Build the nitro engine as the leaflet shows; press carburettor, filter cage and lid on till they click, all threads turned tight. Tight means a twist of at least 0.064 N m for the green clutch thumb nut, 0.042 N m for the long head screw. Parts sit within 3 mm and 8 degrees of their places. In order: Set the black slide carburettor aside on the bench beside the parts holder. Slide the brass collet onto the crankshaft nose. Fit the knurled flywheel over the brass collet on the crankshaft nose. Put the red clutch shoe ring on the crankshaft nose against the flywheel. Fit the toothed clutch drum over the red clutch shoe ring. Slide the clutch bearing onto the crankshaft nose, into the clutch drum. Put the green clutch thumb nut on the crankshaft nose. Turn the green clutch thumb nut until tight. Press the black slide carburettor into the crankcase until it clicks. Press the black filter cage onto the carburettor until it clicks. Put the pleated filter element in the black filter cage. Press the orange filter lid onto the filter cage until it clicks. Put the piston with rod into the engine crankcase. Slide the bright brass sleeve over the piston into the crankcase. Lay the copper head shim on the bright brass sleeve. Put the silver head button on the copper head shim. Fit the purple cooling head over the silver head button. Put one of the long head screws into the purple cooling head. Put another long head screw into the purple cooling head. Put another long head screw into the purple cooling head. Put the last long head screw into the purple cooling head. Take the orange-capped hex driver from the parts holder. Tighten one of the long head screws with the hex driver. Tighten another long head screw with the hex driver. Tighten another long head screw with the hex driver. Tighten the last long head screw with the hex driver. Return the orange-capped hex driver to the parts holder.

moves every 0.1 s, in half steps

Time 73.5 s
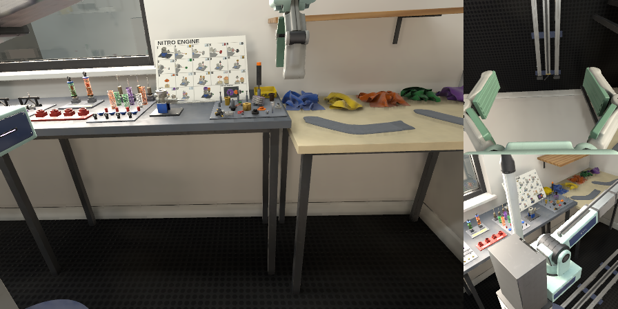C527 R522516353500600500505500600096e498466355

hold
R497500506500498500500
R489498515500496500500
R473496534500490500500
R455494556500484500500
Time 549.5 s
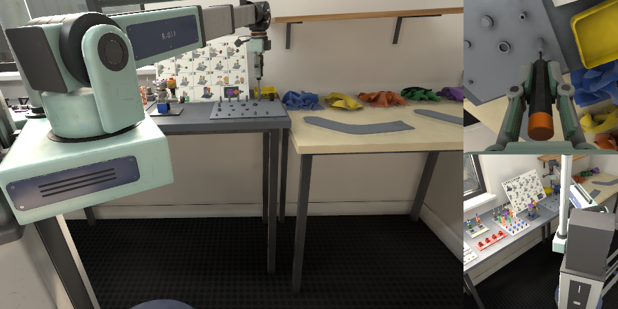C527 R528547542500600500541500591017e516492520

R500516500
R500516500
R500516500
R500516500
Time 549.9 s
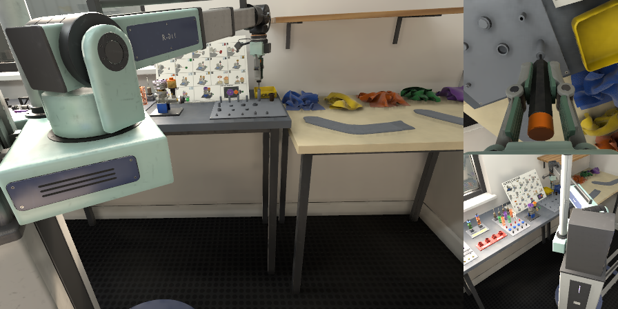C527 R528550542500600500541500591017e516495520

R500516500
R500514500
R500510500
hold
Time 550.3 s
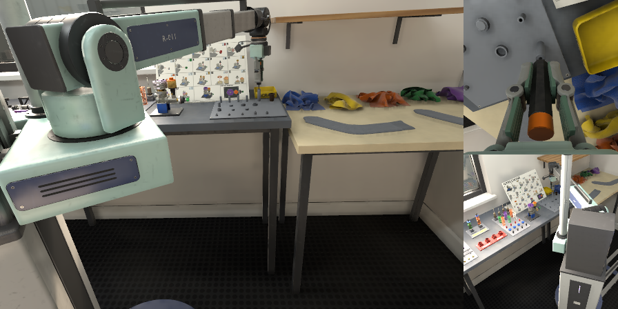C527 R528552542500600500541500591017e516497520

hold
hold
R500502500500500500519
hold
hold
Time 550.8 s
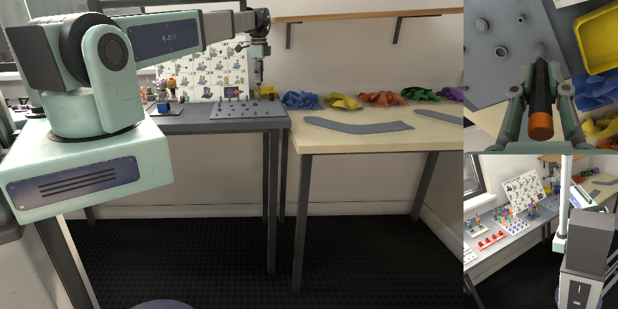C527 R528552542500600500541500591023e516497520

hold
hold
hold
R500498500
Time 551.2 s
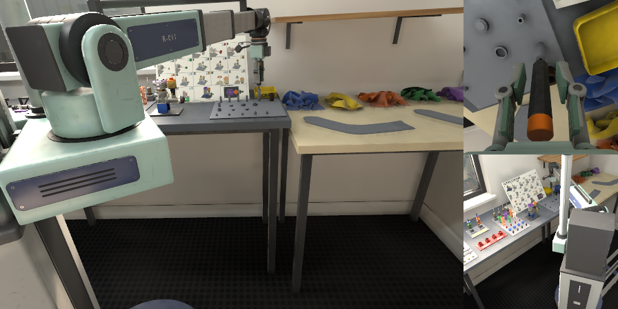C527 R528552542500600500541500591036e516497520

R500488500
R500476500
R500452500
R500430500
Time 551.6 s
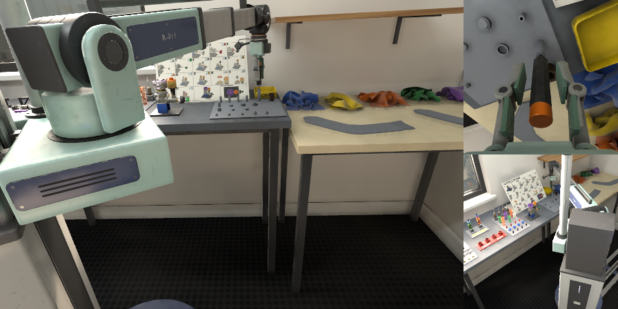C527 R528550542500600500541500591036e516495520

R500408500
R498396496
R489398485
R475408470500500500540
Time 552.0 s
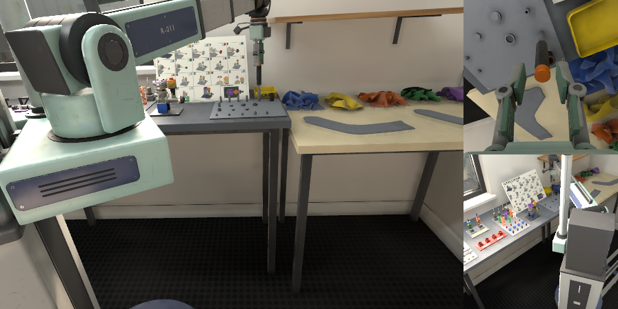C527 R527533541500600500541500591036e516482520

R453428444500500500540
R435450421500500500540
R422468406500500500540
R421480404500500500525
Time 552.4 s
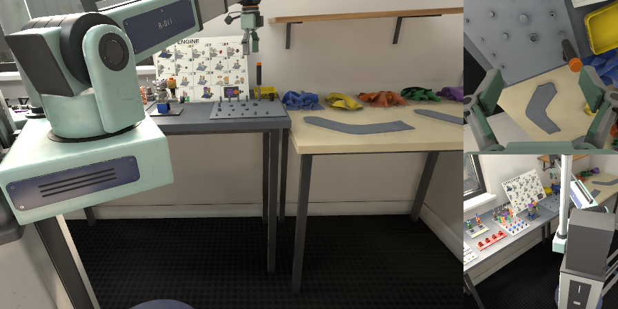C527 R517525530500600500541499591090e508474510

R433488419
R451494440
R471496464
hold
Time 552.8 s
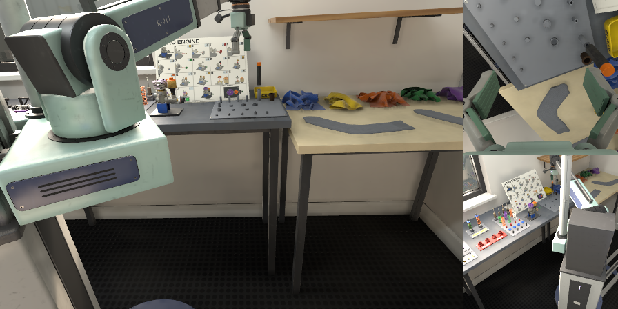C527 R510524520500600500541499591096e499473499

hold
hold
hold
hold
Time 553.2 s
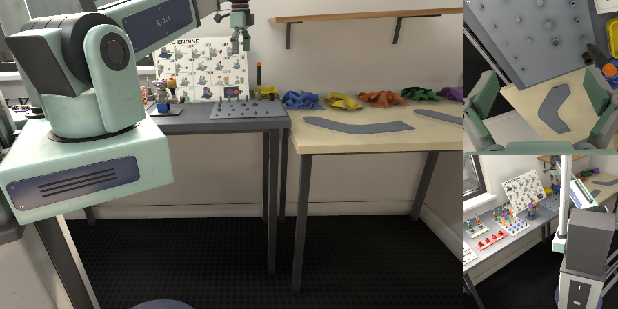C527 R509524520500600500541500591096e499473498

hold
hold
hold
hold
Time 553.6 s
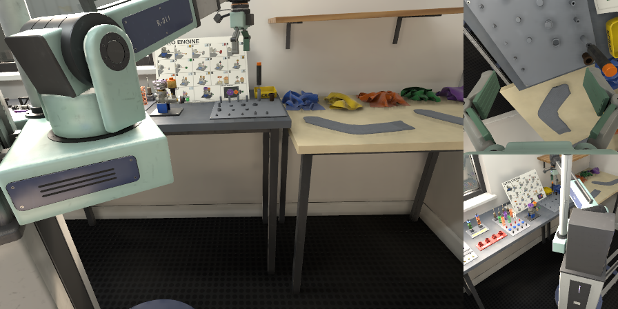C527 R509524520500600500541500591096e499473498

hold
hold
hold
hold
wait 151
done
